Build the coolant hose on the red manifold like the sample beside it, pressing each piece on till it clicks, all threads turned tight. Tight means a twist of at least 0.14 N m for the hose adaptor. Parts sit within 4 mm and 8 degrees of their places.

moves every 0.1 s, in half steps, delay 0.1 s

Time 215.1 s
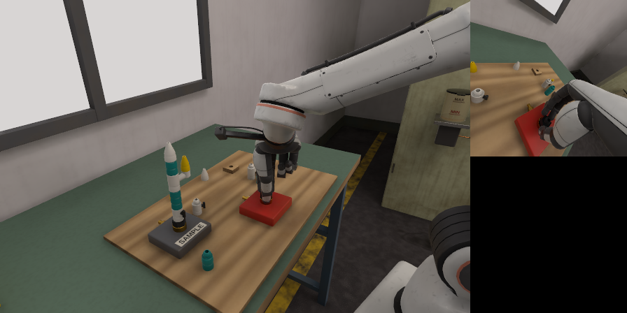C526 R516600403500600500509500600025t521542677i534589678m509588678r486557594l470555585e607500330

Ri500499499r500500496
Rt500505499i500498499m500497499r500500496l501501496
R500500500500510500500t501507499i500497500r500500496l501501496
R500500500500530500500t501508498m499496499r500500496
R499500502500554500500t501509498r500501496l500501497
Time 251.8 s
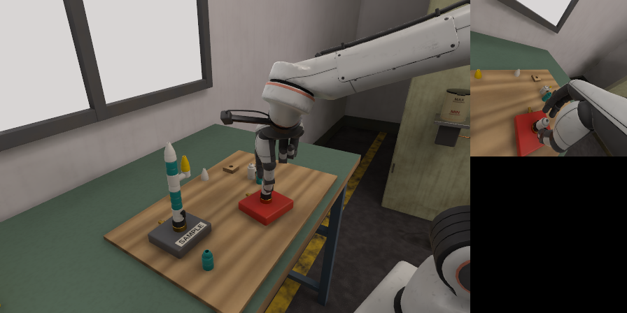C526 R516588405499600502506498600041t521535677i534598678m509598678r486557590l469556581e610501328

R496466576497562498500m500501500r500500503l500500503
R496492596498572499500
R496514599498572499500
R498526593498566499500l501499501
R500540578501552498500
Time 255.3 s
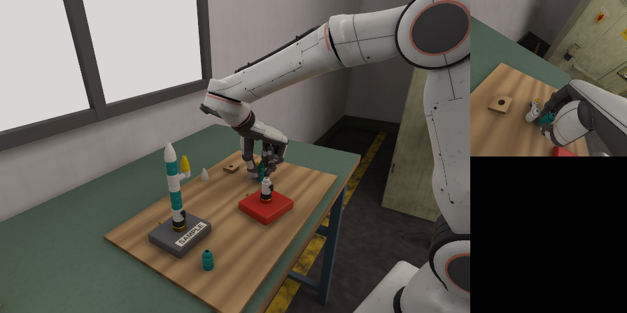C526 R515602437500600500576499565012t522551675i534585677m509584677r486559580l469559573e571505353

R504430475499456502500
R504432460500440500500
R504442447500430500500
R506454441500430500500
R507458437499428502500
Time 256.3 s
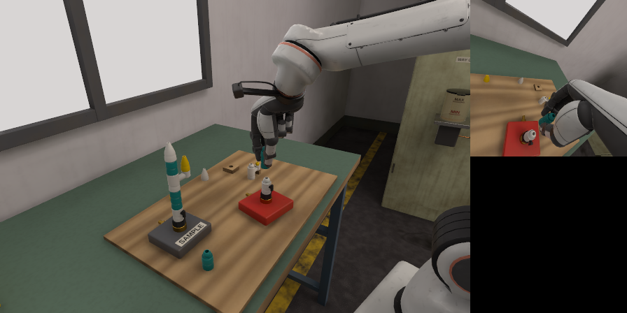C526 R516579407500600501473499596012t522551675i534585677m509584677r486560579l469560572e617503322

R504514472
R501514488497500500500
R500504497
hold
hold
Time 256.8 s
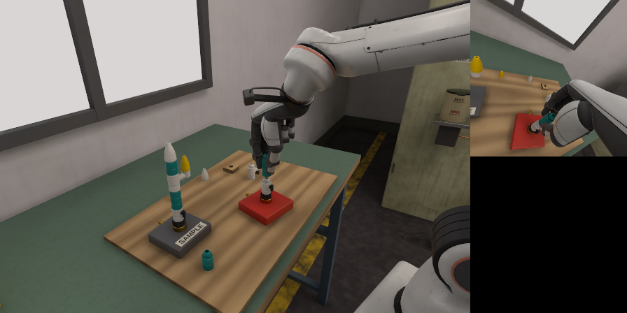C526 R517581403500600500471500596012t522551675i534585677m509584677r486560579l469560572e620504321

R501506498503500500500
R500514497506500499500
R500518497506500499500
R500518500
R500520500
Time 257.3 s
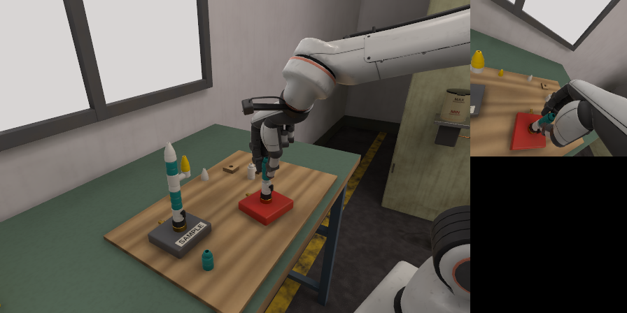C526 R516585403500600504471497595012t522551675i534585677m509584677r486560579l469560572e620504322

R500520500
R501520498
R501526498
R503532500
R501534498
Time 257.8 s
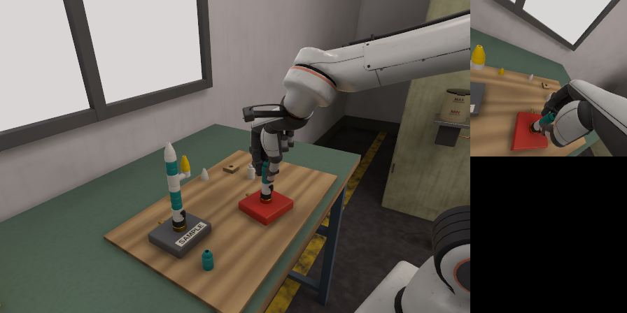C526 R516586403499600505470495595012t521551675i534584677m509584676r486560579l469560572e620504322

R501536498
R501532498
R501520498
R501508498
R500502500
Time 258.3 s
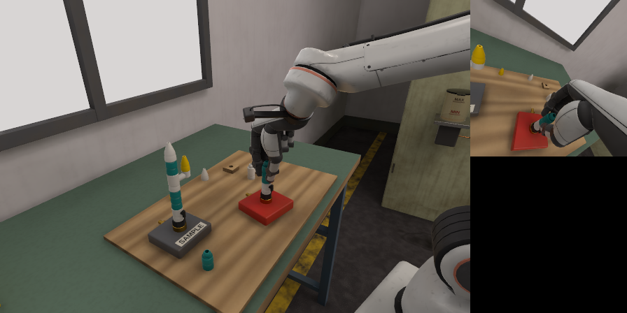C526 R516586403500600504470496595012t521551675i534584677m509584676r486560579l469560572e620504322

R500496500
R501496498
R501496498
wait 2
Rt502518494i498491497m499491496
R500498500t499500500i500499500m500499500
Rt500499500i500501500m500501500
Rt500499500i500502500m501502500
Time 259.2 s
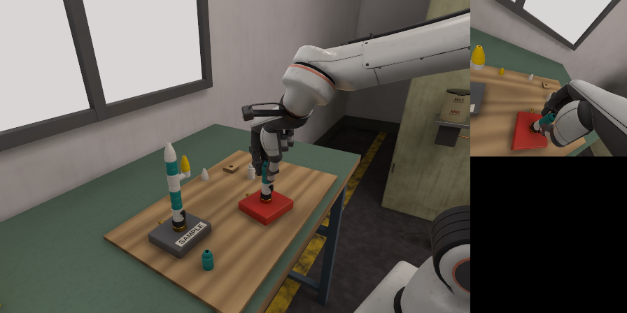C526 R516586403500600504471496595016t521548676i534586678m509585677r486560579l469560572e620504322

Rt500499500i500502500m500502500
Rt500498500i500502500m500502500
Rt500492500i500507500m500507500r500500504l501497503
Ri499507500m500509500r500498505l500498504
Ri499504500m500506500r500496506l501497508
R502494501t500496501i500502501m500503501r500498508l500499505
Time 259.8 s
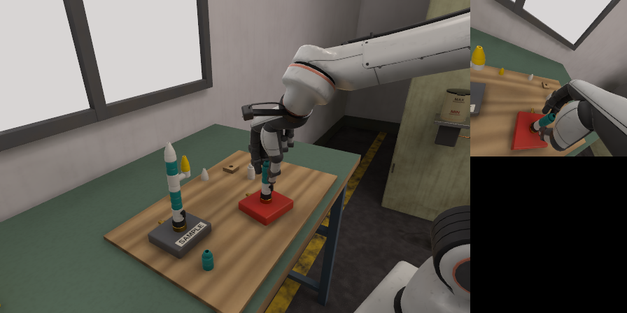C526 R516586403500600504471497596033t521540676i533594678m509595677r486558585l469557577e620504322

R500476500t500494501i500504501m500504501
R494456498500496500500i500504500r500501505l501500502
R471446495500486500500r500500503l501500502
R443452488497472500500r500500503l501500502
R412484482497456500500l500500503
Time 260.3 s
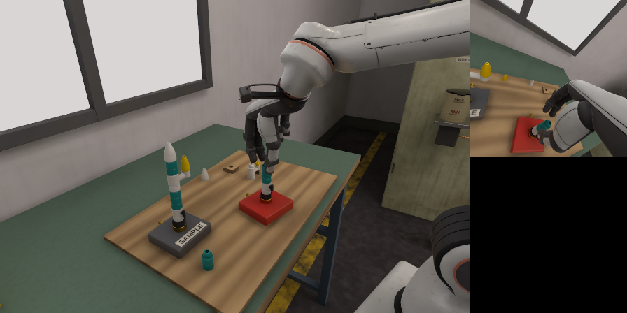C526 R510575401500600503460497592042t521535677i534598678m509599678r486557593l469556582e618504323

R397516483497442500500
R397534488497438500500
R408534497498440503500l501500501
R418532507496444505500
R429530516498450506500
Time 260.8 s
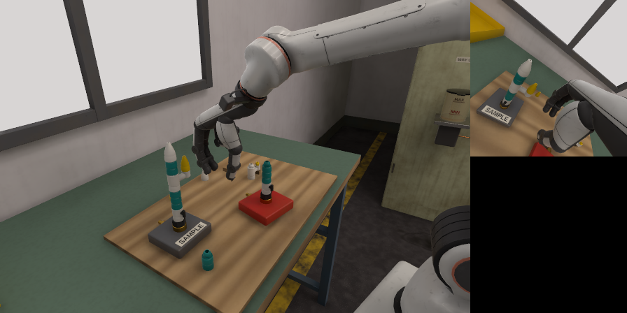C526 R483582399501600501417500556043t521535677i534598678m509599678r486557594l470556585e600500332

R433530524498452506500
R438528530498454503500
R436530539498456503500
R427536552498454503500
R427538554498460503500
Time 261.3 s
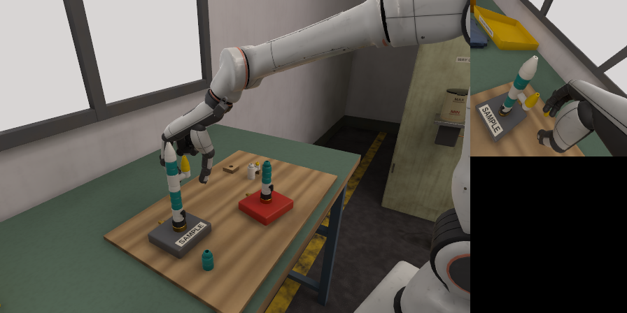C526 R464590408501600501401501514043t521534677i534598678m509599678r486557594l470556585e577502348

R438538550498474503500
R455534538499488504500
R470532525
R485524513
hold
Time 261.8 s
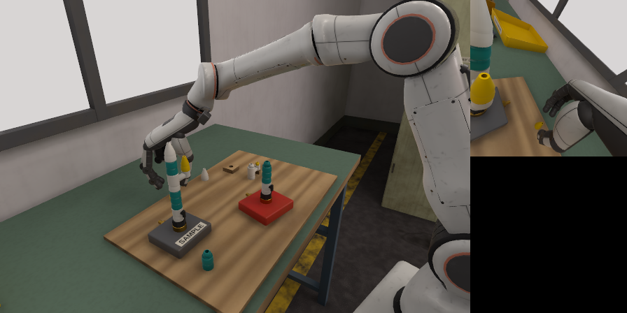C526 R452599417501600500400501501043t521534677i534598678m509599678r486557594l470556585e563509360

hold
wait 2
R503500500
hold
hold
R504498498
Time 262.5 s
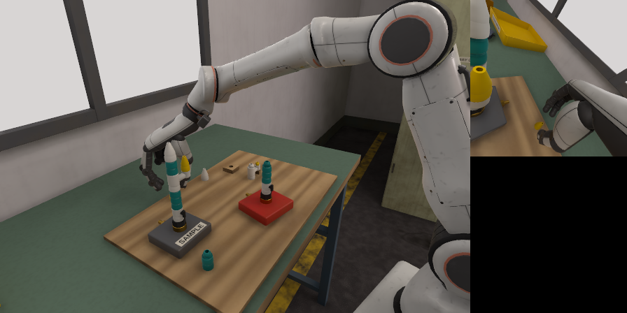C526 R452600417500600500400500502043t521534677i534598678m509599678r486557594l470556585e564509360

hold
hold
hold
R503508500
R506522499
R504532501
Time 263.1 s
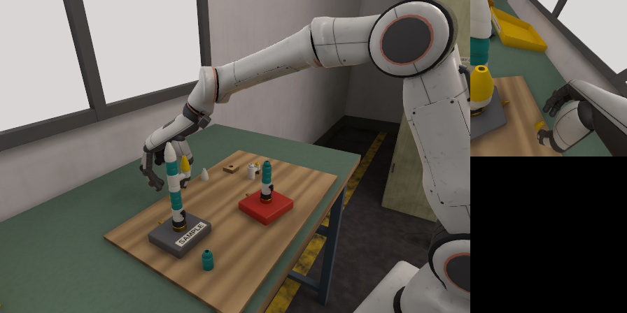C526 R452602417500600500400500502043t521534677i534598678m509599678r486557594l470556585e563509361

R503532500t501504500i500497500m500496500
R504526498t501506500i500495500m500494500
R503516500t500506500
Rt500505500i500495500m500494500
R501500498t500505500i500495500m500494500
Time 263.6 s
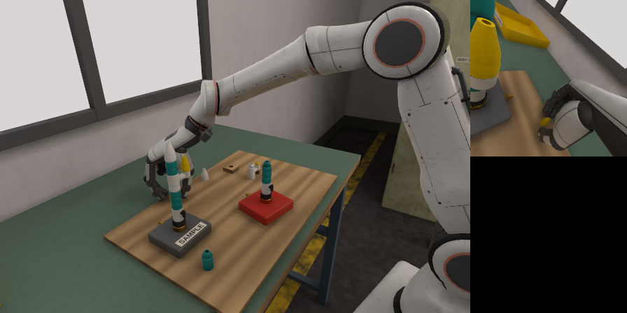C526 R452609417500600500400500502031t521540677i534594678m509593678r486557594l470556585e562510362

Rt500505500i500495500m500494500
Rt500505500i500495500m500494500
Rt500505500i500495500m500494500
Rt500505500i500495500m500494500
Rt500505500i500495500m500495500
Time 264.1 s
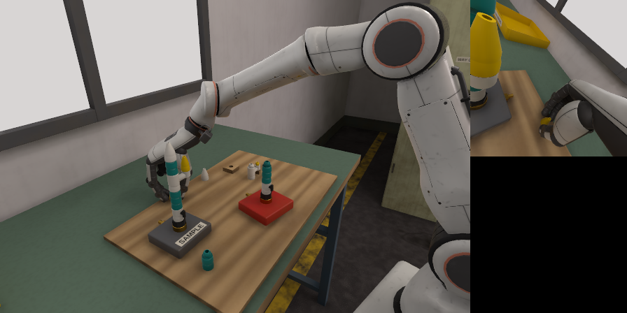C526 R452609417500600500400500502015t522548677i534586678m509583678r486557594l470556585e562510362

Rt500505500i500495500
Rt500506498i500498499m500496498
Rt501517494i499493497m500492495r500500497l500500497
Rt501519493i498493497m500491495r500500496l501500496
Ri498492497r500500496
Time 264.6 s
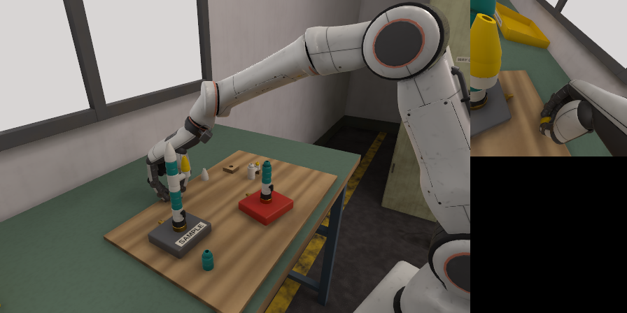C526 R452609417500600500400500502007t522552676i534582678m509579677r486557592l470556583e562510362

R504496501t501519493i498490496m499491496r500500496l501501496
R511484506r500500496
R523468513500502500500r500501496l501501497
R547462524500510500500i497489496r500501496l500501497
R570464537500520500500
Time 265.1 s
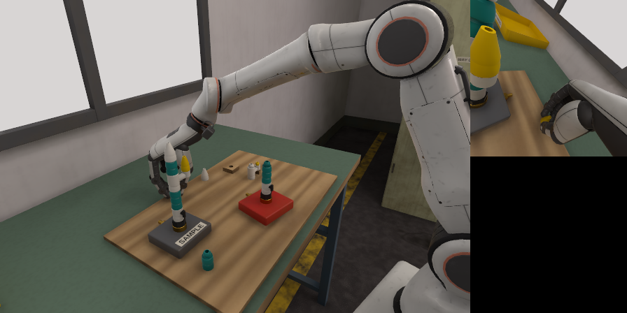C526 R455604419500600500400500503005t522554676i534583678m508579677r486558586l470557578e566508360

R587464548500534500500t502520493i497488496m500491496r499501496l500501497
R599466555498546499500t503523491i498487495m500490495r499501496l500501497
R605468557500554497500t503526490i497485495m500489495l500501497
R605468557501558498500t503527489i497484494m499488494r500502498
R604468559502560497500
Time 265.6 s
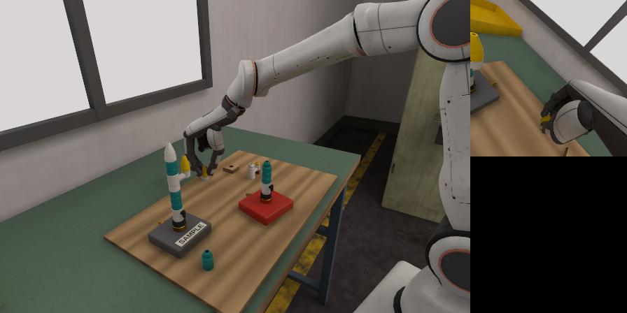C526 R481596433499600499409499542005t522554676i534583678m509579677r486559581l469559573e582502350

R606470560501560496500r500502499
R602474557501552496500
R599482555502542497500
R581498546502528497500
R563516534501516496500
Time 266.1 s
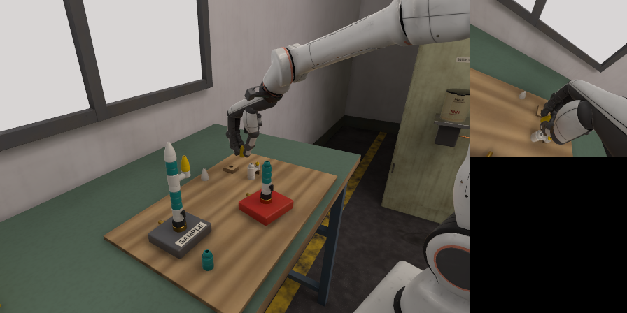C526 R508590448498600500439499579004t522555676i534583678m508578677r486560580l469559572e590500343

R538528520
R515532507
R504522501
Rt502519493i497487495m500492496r499501499
Rt501517494i497488496m500493497
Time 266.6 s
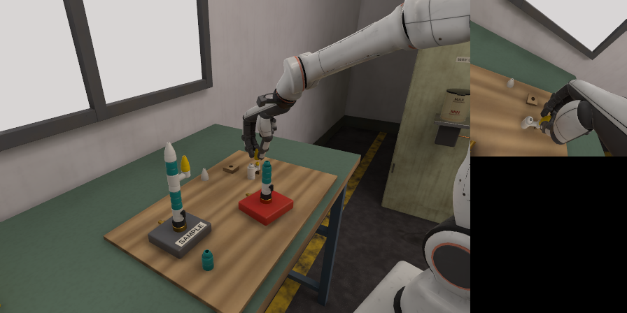C526 R515596452500600500442500582004t522554676i534583678m508578677r486561580l469559572e589500345

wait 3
R500498500
hold
R500498500
hold
Rt501516494
hold
R502504497503500502500
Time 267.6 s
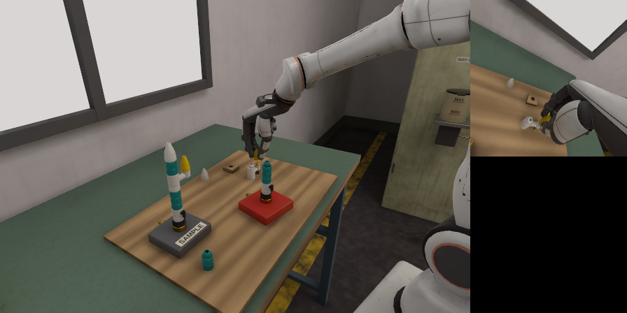C526 R514596452500600500442500582005t522554676i534582678m508578677r485561579l469559572e589500345

R505514497511502506500
R507520495512502507500t502518494m500494497
R504520495t502520493i497488495m500493497
R501520498t502518494m500494497
R500522500
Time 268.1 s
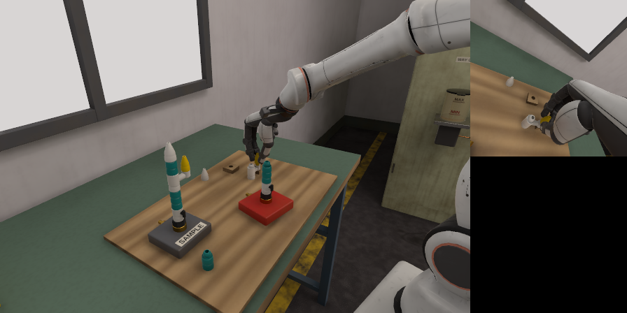C526 R515600452496600506443493582005t522553676i533582678m509578677r485561579l469559572e590500343

R501526498t502521492i498487495m500493496
R502532497t503525491i498485495m500492497
R502534497t503529488i498486495m499488494
R502536497
R502536497
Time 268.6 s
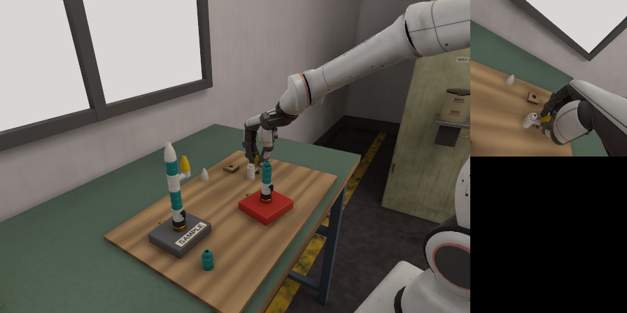C526 R515602453495600507443491582005t522553676i535582677m508577676r485561579l469559572e590500344

Rt503528489m500490496
R498514499m500496499
R498496499m500496499
R498488499
R500482500
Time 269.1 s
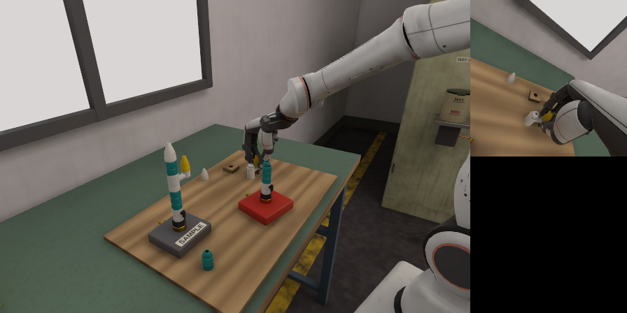C526 R515604452496600506443493582000t521557675i536586679m508571674r485561579l469559572e590500344

R503484500t503517494i495485495m500497499
R503492500t503514495i496487495m500499499
Ri496487496
R501498498t502514495
R501498498
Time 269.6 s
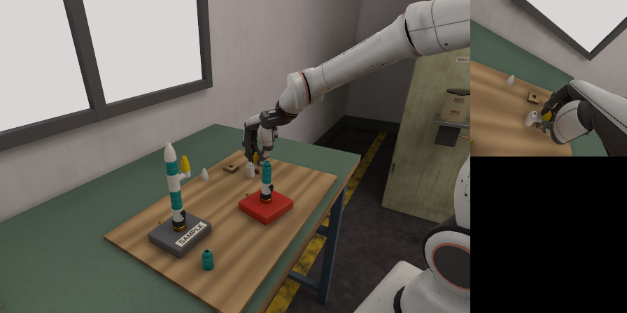C526 R515602452496600506443493582001t521556675i535587679m508571673r485561579l469559572e590500343

R503502500498500503500t502516495i497484495m500498500
R504508501493500509500
R503512502490500513500
R503512502491500511500
R503508502494500508500t502518493i496484494m500497498
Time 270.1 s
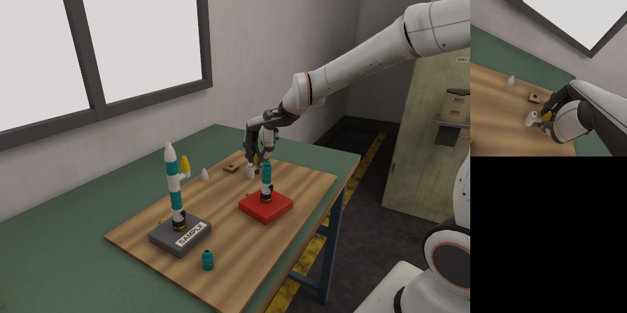C526 R515604452490599501443494582001t521556675i536586679m508571674r485561579l469559572e590500345

R503504500t502520493i496482494m500495498
R501504498
Rt502517494i496484495m500497499
Rt502518493
Rt502516494i496486495m500498499
Rt502515495i496486496m500499500
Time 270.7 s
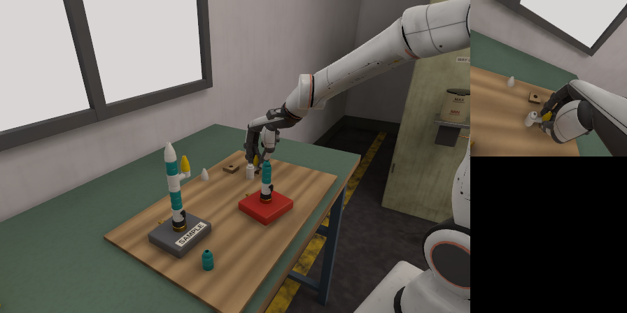C526 R515604453487599499443494582001t521556675i535586679m508570674r485561579l469559572e589500346

Rt501507498i498493498
Rt500501500i501500500m500499500
Rt500499500i500501500m500501500
Rt500499500i500501500m500502500
Rt500498500i499502500m500503500
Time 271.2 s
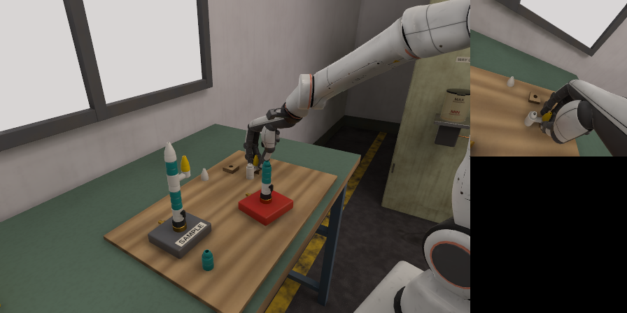C526 R515604453487599499443494582004t521554676i536588680m508571673r485561579l469559572e589500346

Rt500498499i500502499m500504500
Rt500491500i499506499m500516503r500498505l501498504
Rt500485501i499511498m501526504l500498504
Rt500484501i498513498m501527503r500498510l501497508
Ri499506500m501513502r500498507l500499505
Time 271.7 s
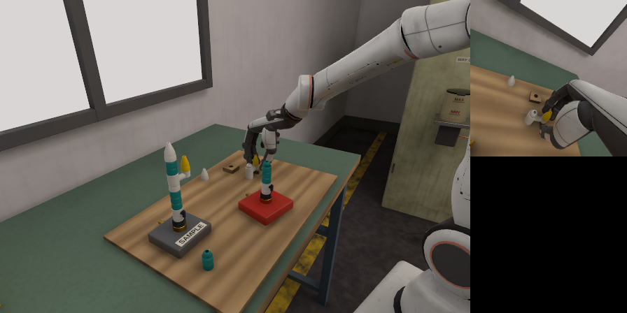C526 R515605452488599499443494582037t521540676i534600677m508597677r485559586l469557577e589500346

Rt501494500i499499501m500502501r500500505l501500504
Rr500500503l501500502
Rm500498500r500500503l501499503
Rl501500502
Rr500499502l501500502
hold
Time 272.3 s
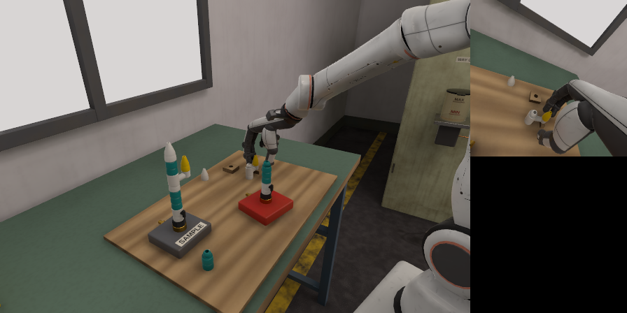C526 R515605452488599499443494582043t521534676i533599678m509599678r486557594l470556584e589500346

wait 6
R493498492500498490500
R484498485502498478500
R476496482503500480500
R473494476503500490500
R473496473t500503500i500495500m500496500
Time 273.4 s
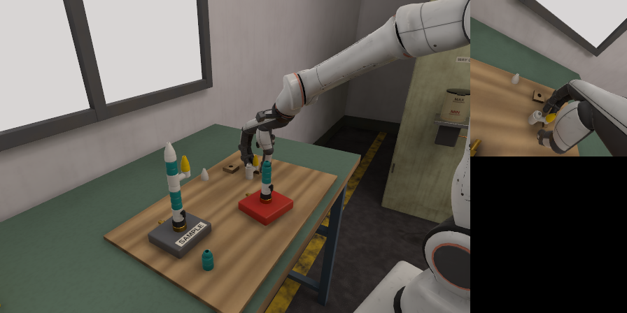C526 R512604449499600500443500582043t521534676i533599678m509598678r486557594l470556584e588500346

R479494478t500509500i500489500m500490500
R488494486t500511500i500487500m500488500
R496496492t500510500i500487499m500488500
Rt500510500i500493499m500495500
Rt500504501i500498500m500495500
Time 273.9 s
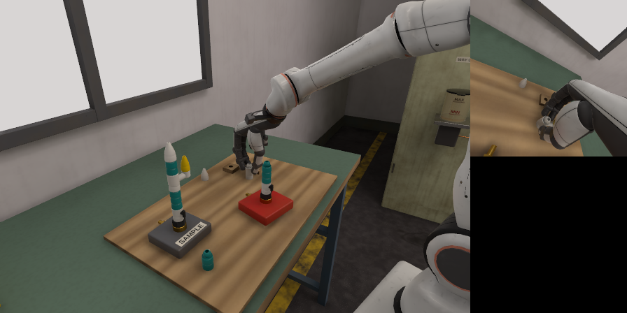C526 R508604445500600500443500582018t522545677i534584678m509585678r486557594l470556584e588500345

Rt501509497i499495498m500496498r500500499l500500499
Rt502522491i497487495m499488494r500500496l500500497
Rt503528488i497483494m499486493l501501496
Rt502523491i498486495m499489494r500500496l501501496
Rt502524492i498484495m500488495r500500496l501501496
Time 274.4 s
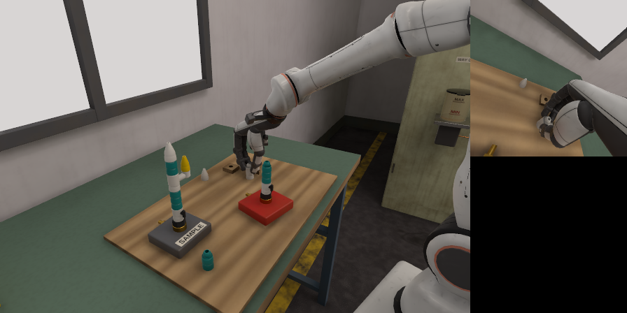C526 R508604445500600500442500582013t522548675i534584678m508582677r486557590l470556581e588500345

Rr500501496
Rr500501496l500501497
Rr500501496l500501497
hold
R501492498r500501496l500501497
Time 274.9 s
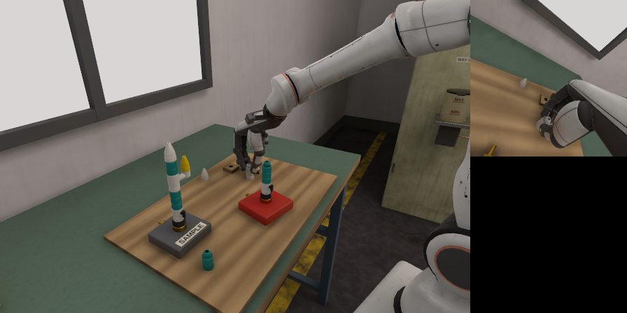C526 R508604445500600500442500582013t522548676i535582678m509582677r486558584l469558576e588500345

R501476498
R501454496
R504432485500502500500r499502498l500501499
R507418468500506500500t502527490i496484494m499488494
R513414444498510499500t503530488i496482493m499486493r499502499
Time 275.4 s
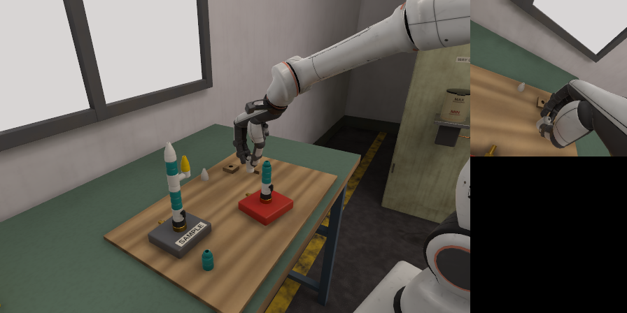C526 R508592443500600500444499583013t522548676i535582678m509582677r486559580l469559573e593499338

R515416426498512499500t503534486i495481492m499484492r500502499
R518424412498512499500t503535486i495479492
R520432406498512499500
R520440409498512499500
R518450415498508499500
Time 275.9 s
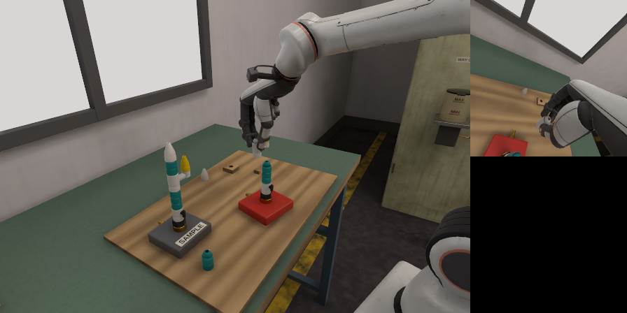C526 R513572421499600501454498589012t522548676i534583678m509582677r486561579l469560572e610502322

R515462426497504498500
R511478440497502498500
R508500458
R506512477
hold
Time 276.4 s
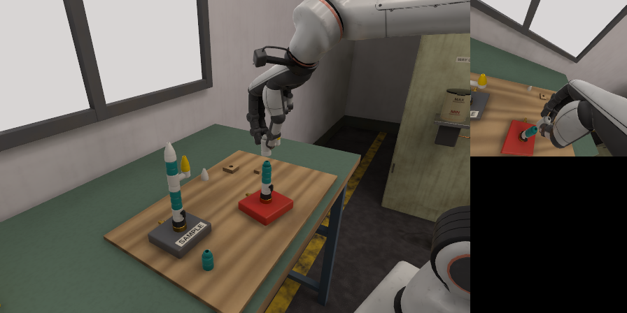C526 R516566405499600501457498590012t522548676i534583678m509582677r486561579l469560572e621505318

R500502497t503533487i496480492
R500500500t502526490i497483493m499488494l501500499
R500500500498500499500t502524492i497484494m499489495
hold
Ri497485494
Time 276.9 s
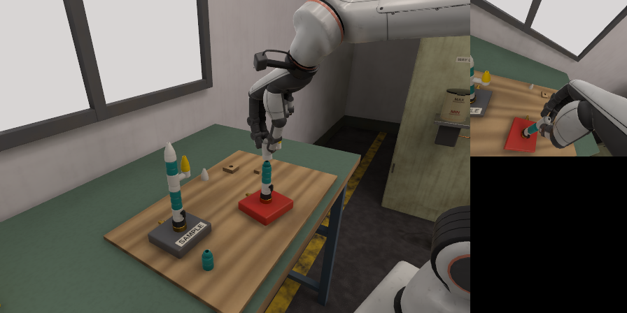C526 R516566404500600500457500590013t522548676i534582678m509582677r486561579l469560572e620505318

R503502500502500501500
R504508498508500506500
R504514495508500509500
R502516497505500507500t502525491l500500501
R503520500
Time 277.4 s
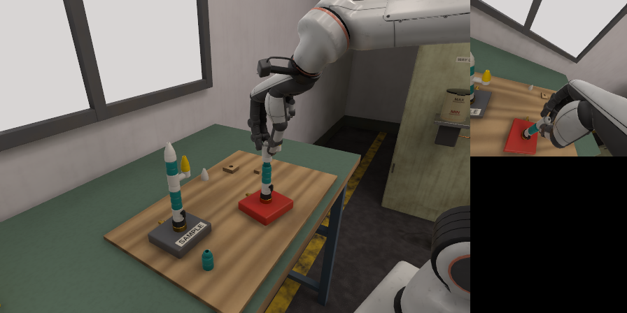C526 R516569403496600504457494590013t522548676i534582678m509582677r486561579l469560572e624507316

R502520501
R500520500
R500524500t503529490i496483494m499488495
R502532501t503532488i496481493m499486494
R502536501t504536485m499483492
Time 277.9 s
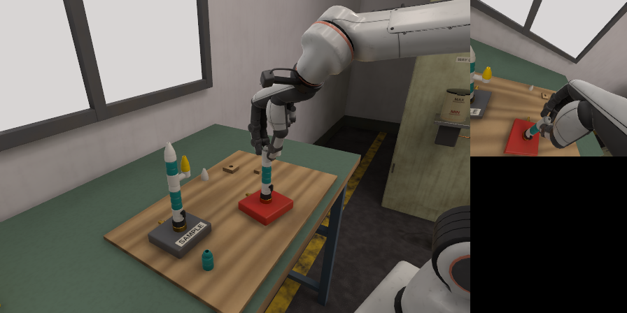C526 R516571404495600506457492590012t522548676i534582678m509581677r486561579l468560572e624507316

R501538498
R501538498
R500532500
R502520501
R502510501
